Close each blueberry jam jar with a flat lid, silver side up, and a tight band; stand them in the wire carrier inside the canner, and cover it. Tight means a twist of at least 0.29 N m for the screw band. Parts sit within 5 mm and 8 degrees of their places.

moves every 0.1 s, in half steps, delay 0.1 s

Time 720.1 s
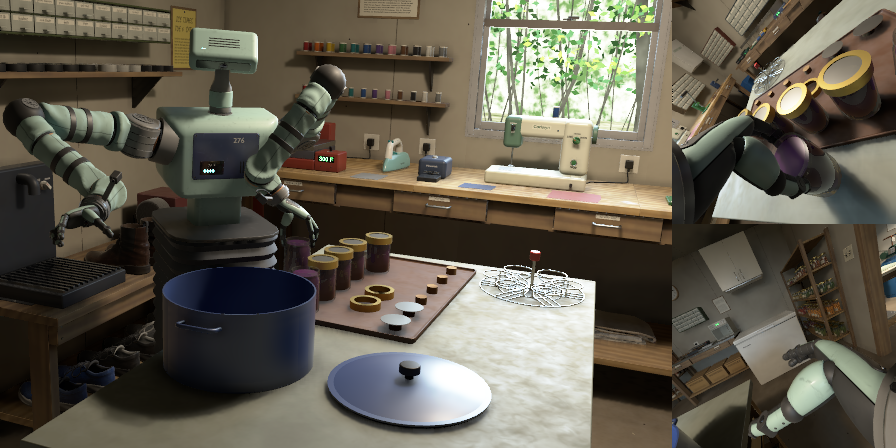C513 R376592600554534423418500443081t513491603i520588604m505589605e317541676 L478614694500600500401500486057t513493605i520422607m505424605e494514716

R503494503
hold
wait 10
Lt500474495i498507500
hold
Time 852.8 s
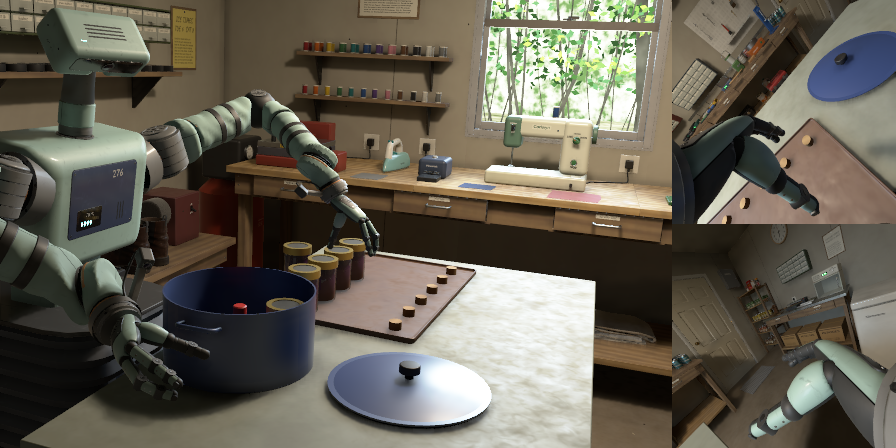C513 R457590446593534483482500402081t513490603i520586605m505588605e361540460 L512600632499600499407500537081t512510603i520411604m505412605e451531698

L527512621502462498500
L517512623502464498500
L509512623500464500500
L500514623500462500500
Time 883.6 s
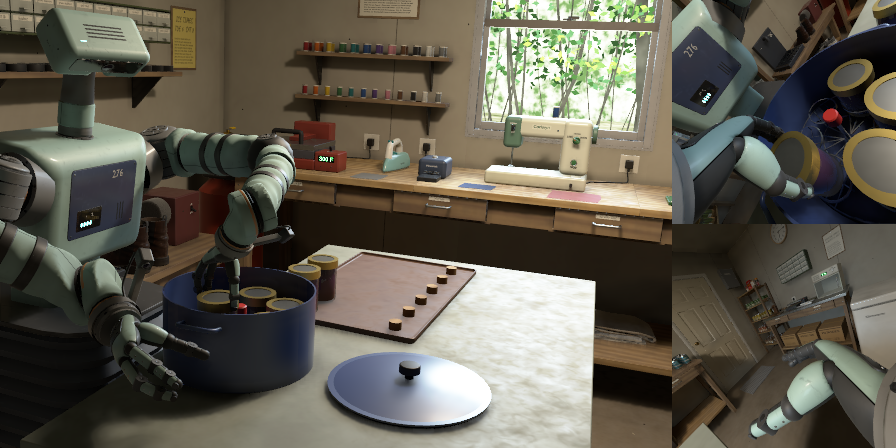C513 R457590446593534483482500402081t513490603i520586605m505588605e361540460 L451604549500600501574500433065t514498605i520420606m505420605e467548602

hold
hold
hold
L499494504
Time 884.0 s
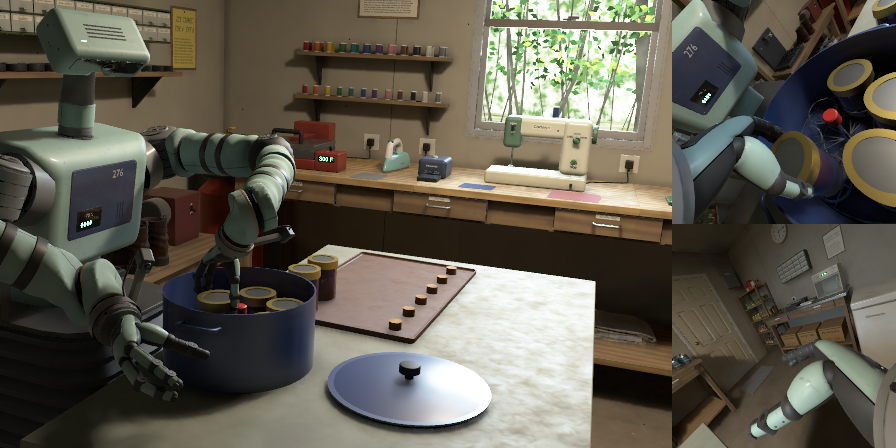C513 R457590446593534483482500402081t513490603i520586605m505588605e361540460 L451603549500600500574500433065t514498605i520420606m505420605e467548602

L499494506
Lt500465495
hold
L497494503
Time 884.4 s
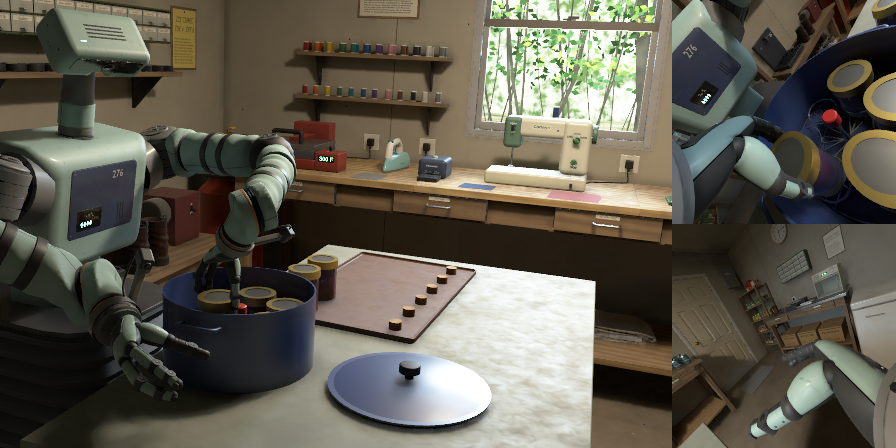C513 R457590446593534483482500402081t513490603i520586605m505588605e361540460 L451603549500600500574500433065t514498605i520420606m505420605e467548602

hold
hold
hold
L497516503
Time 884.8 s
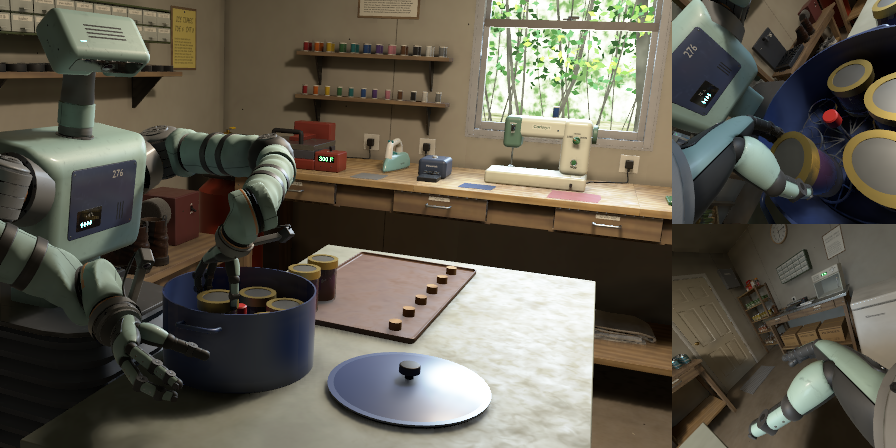C513 R457590446593534483482500402081t513490603i520586605m505588605e361540460 L451603549500600500574500433065t513498605i520420606m505420605e467548602

L495536503
L495538503
L497534503t501474498i499513501m500514499
L499524504t500491500i500504500m500505500
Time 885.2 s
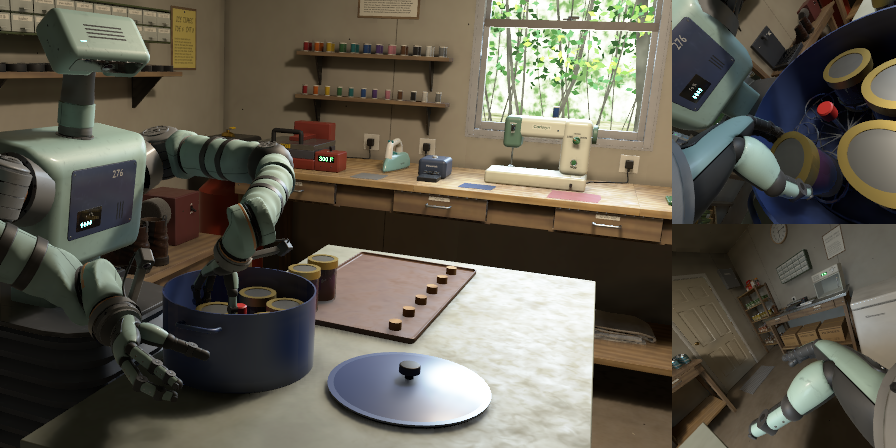C513 R457590446592534483482500402081t513490603i520586605m505588605e361540460 L450610549500600501574500433065t513498605i520420606m505420605e467552602

L499510504t500501500i500499500m500499500
L498500502t500501500i500499500m500499500
L497496503t500501500i500498500m500498500
Lt500501500i500498500m500498500
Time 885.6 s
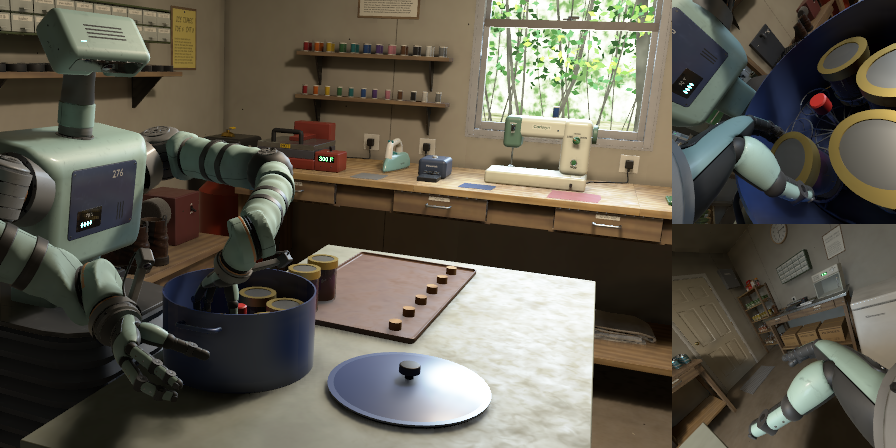C513 R457590446593534483482500402081t513490603i520586605m505588605e361540460 L451615549500600501574500433070t513501605i520419606m505419605e467555601

Lt500505500i500495500m500495500
Lt500509499i500495499m500494500
L499494504t500507499
L499474504
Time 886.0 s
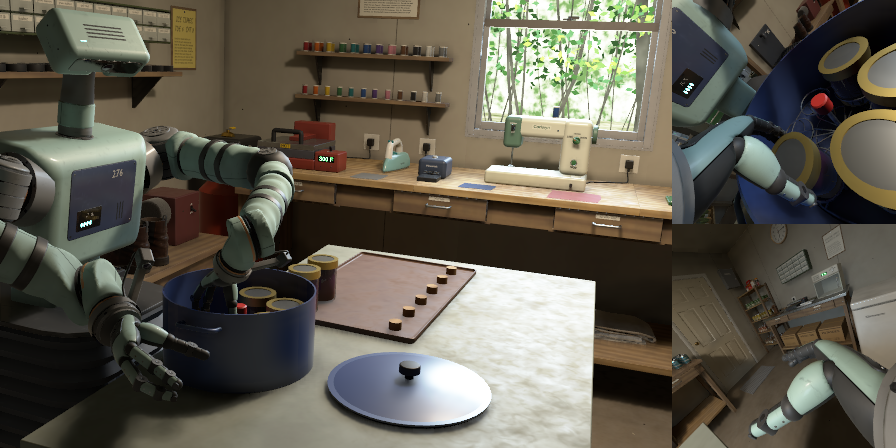C513 R457590446593534483482500402081t513490603i520586605m505588605e361540460 L450614549500600500574500433080t513506604i521414605m505414605e467555601

L501448504
L509422512
L520410526500502500500i499499500e509446525
L547432553500506500500
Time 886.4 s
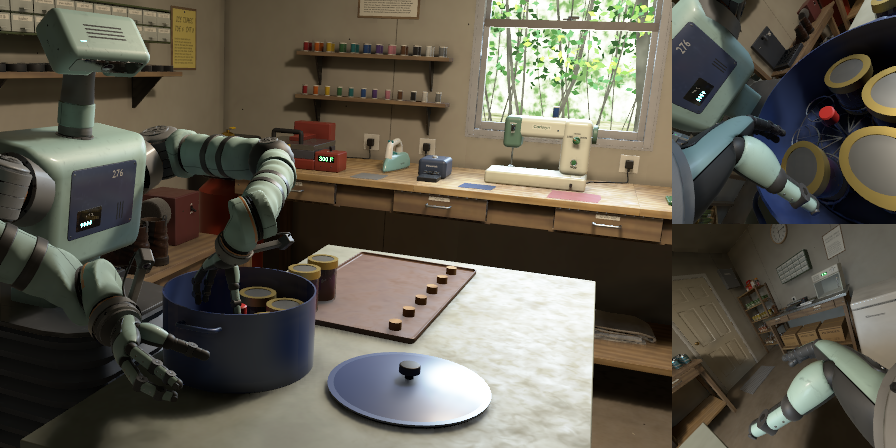C513 R457590446593534483482500402081t513490603i520586605m505588605e361540460 L451604550500600500574500433081t513510604i521413605m505412605e468548603

L571464579500508500500i500499500
L581490591500510502500
L584508592502510502500
L578516595502510500500
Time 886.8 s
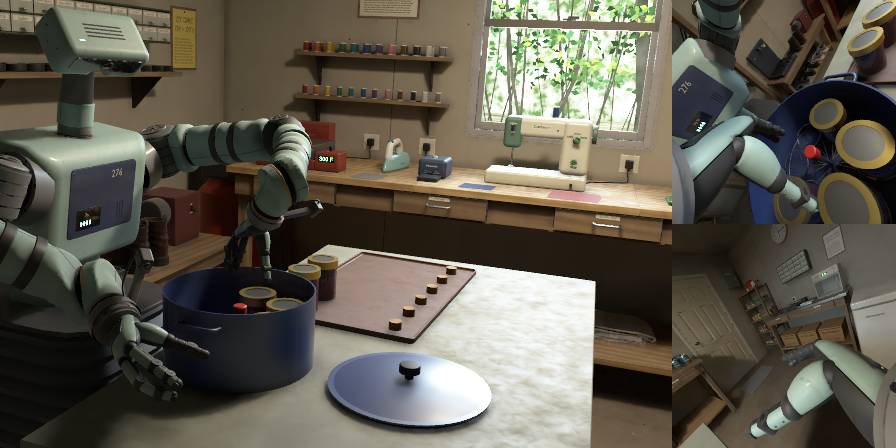C513 R457590446593534483482500402081t513490603i520586605m505588605e361540460 L465595565500600499570500429081t513510604i520411604m505412605e473539617

L573516601502510498500
L567516608502510498500
L559516612502512500500
L552516616502512500500
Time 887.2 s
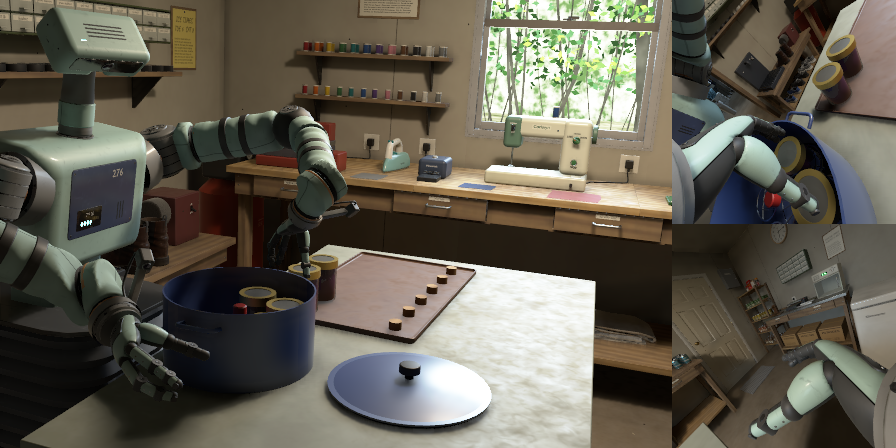C513 R457590446593534483482500402081t513490603i520586605m505588605e361540460 L482599587500600499565499424081t513510604i520411604m505412605e476535634

L545516619502510500500
L535516621502510500500
L525516623502510500500
L517516625502510500500
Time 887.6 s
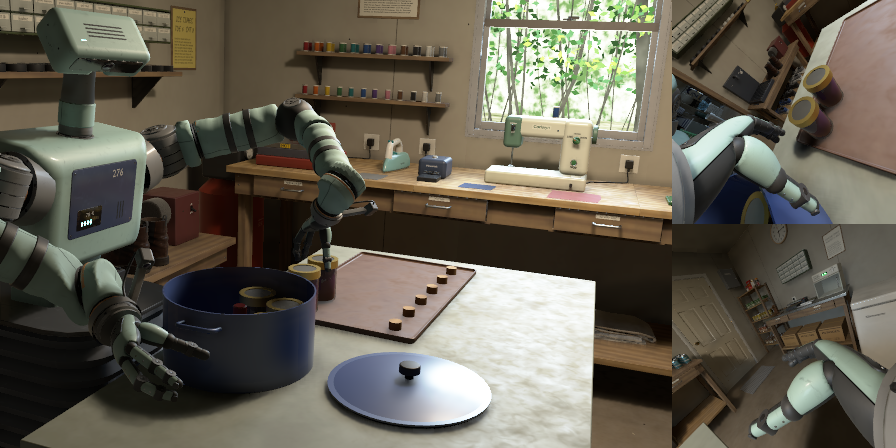C513 R457590446593534483482500402081t513490603i520586605m505588605e361540460 L492603612500600500558500419081t513510604i520411604m505412605e475532653

L511514626502510500500e474498588
L508514627502510500500
L505514624502508500500
L503512608502508500500
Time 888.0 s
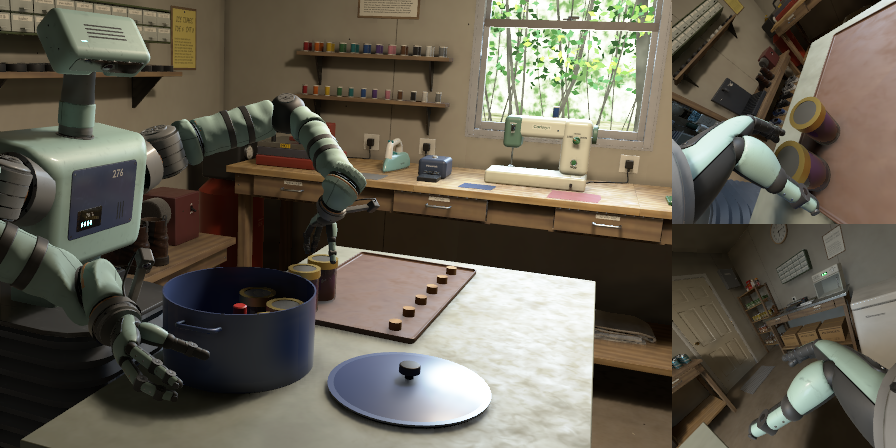C513 R457590446593534483482500402081t513490603i520586605m505588605e361540460 L495606640500600500552500415081t513510604i520411604m505412605e469531673

L501510588
L501506561502504500500
L499502535
L500500516
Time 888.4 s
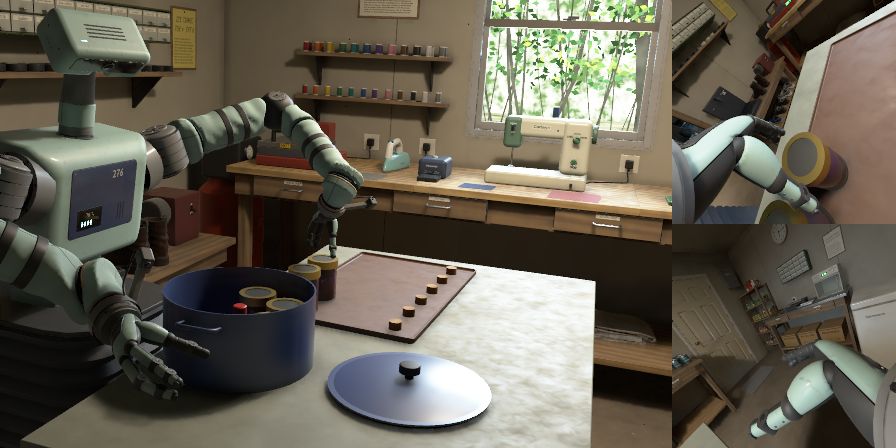C513 R457590446593534483482500402081t513490603i520586605m505588605e361540460 L495609659500600500549500413081t513510604i520411604m505412605e462531685

hold
hold
hold
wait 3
L498498498
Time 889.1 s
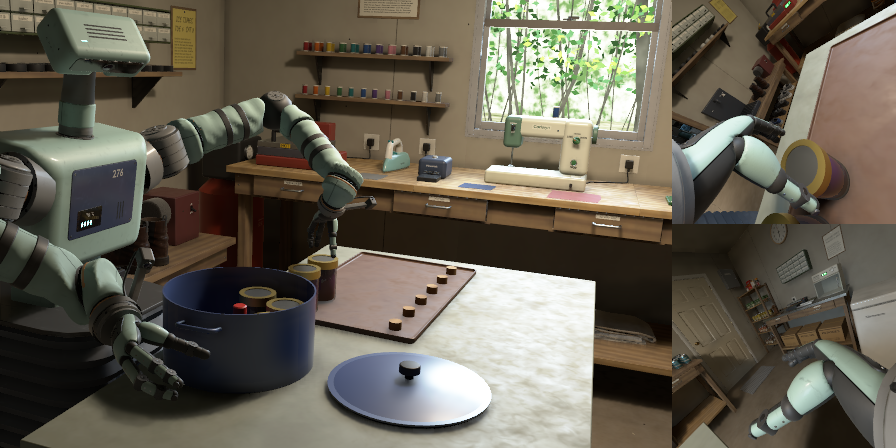C513 R457590446593534483482500402081t513490603i520586605m505588605e361540460 L495609661500600500548500412081t513510604i520411604m505412605e462531686

hold
hold
hold
L498514500
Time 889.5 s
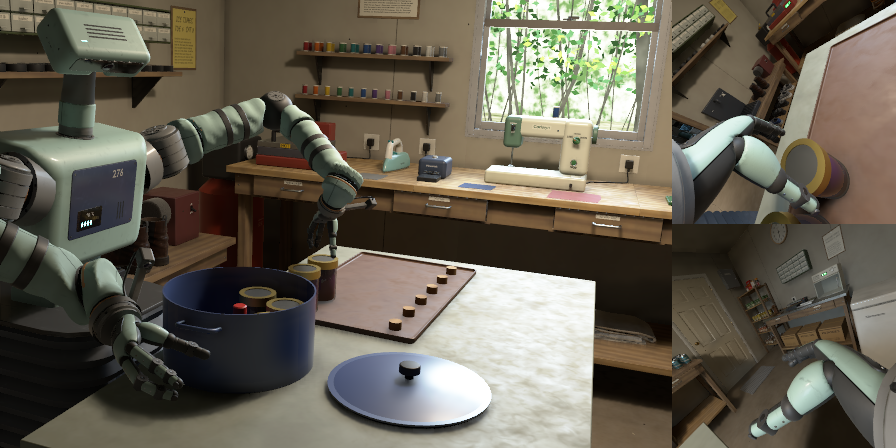C513 R457590446592534483482500402081t513490603i520586605m505588605e361540460 L495609661500600500548500412081t513510604i520411604m505412605e462531686

L498530500
L498530500
L498520500t500498501i500503501m500502500
L498510500t500496501i500505501m500505500
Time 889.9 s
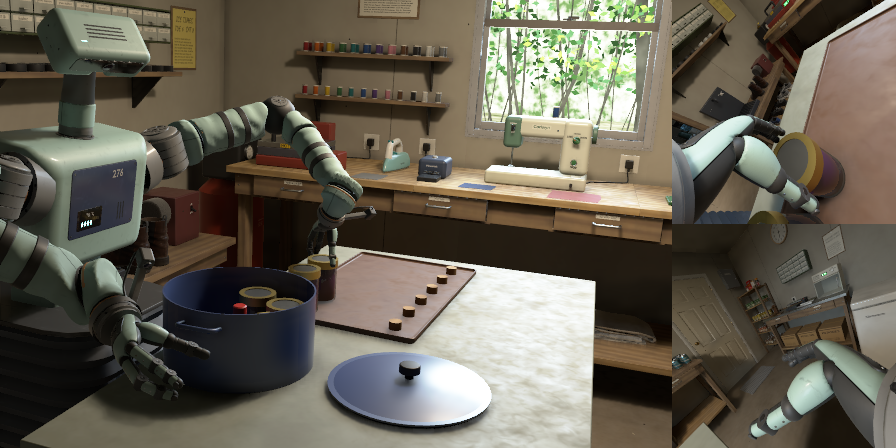C513 R458590446592534483482500402081t513490603i520586605m505588605e361540460 L495615661500600501548501412081t513510604i520411604m505412605e463534685

Lt500495501
Li500505500m500505500
Lt500496500i500504500m500505500
Lt500499500i500504500m500505500
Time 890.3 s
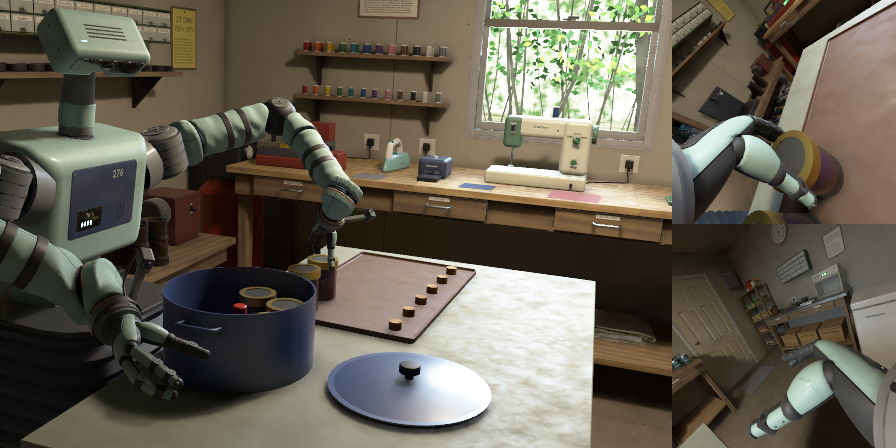C513 R457590446593534483482500402081t513490603i520586605m505588605e361540460 L495616660500600500548500412075t513506604i520418605m505417605e464534685

Lt500502500i500499500m501505500
Lt500496502i500503501m500503500
Lt500481503i499510501m500508500
Lt501468502i499517501m500515499
L498494500t501467500i499518500m500517498
